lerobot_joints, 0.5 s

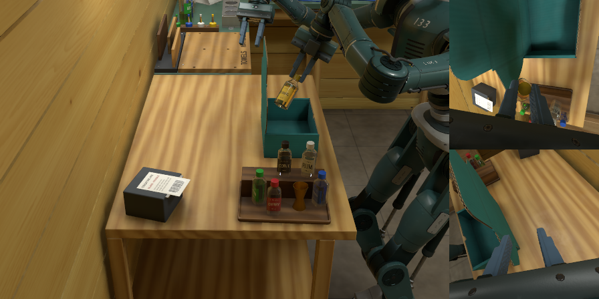R joints 52 43 -18 95 -95 97 -31, 527 -238 256, 29 60 -74, 90 -44 0, 40. L joints 95 27 -75 114 -102 100 -33, 442 55 265, 40 -4 -92, -82 44 -38, 19. Torso joints 424. Base. Camera 798 1414 874, -10 -85 -52, -99 12 -1
{"right_j1.pos": 51.8, "right_j2.pos": 42.8, "right_j3.pos": -17.7, "right_j4.pos": 95.0, "right_j5.pos": -95.0, "right_j6.pos": 96.7, "right_j7.pos": -30.5, "right_grip.pos": 36, "left_j1.pos": 95.0, "left_j2.pos": 27.2, "left_j3.pos": -74.9, "left_j4.pos": 114.0, "left_j5.pos": -102.4, "left_j6.pos": 99.8, "left_j7.pos": -32.9, "left_grip.pos": 17, "t1.pos": 424.4, "forward.pos": 0.0, "left.pos": 0.0, "turn_left.pos": 0.0}

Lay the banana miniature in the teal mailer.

{"right_j1.pos": 51.7, "right_j2.pos": 42.8, "right_j3.pos": -17.7, "right_j4.pos": 95.0, "right_j5.pos": -95.0, "right_j6.pos": 96.6, "right_j7.pos": -30.6, "right_grip.pos": 36, "left_j1.pos": 94.9, "left_j2.pos": 18.5, "left_j3.pos": -79.8, "left_j4.pos": 112.1, "left_j5.pos": -103.3, "left_j6.pos": 99.4, "left_j7.pos": -46.9, "left_grip.pos": 13, "t1.pos": 424.7, "forward.pos": -0.1, "left.pos": 0.1, "turn_left.pos": 0.0}
